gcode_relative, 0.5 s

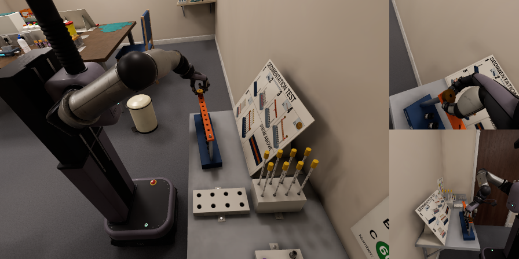R 457 138 974, 0 0 -100, 92 40 0, 23, tips 12 22 104, 19 59 105, 6 57 104, -8 34 52. Base. Camera 470 -620 1437, -6 74 -67, 100 -1 -9

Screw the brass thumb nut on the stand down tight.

G91 G1 X-0.3 Y0.2 Z0.1 A0.0 B0.0 C-54.6 S8.0
M100 (index) 0.7 -1.4 -0.5
M100 (middle) 0.0 -1.0 0.2
M100 (ring) 0.0 0.1 -3.6
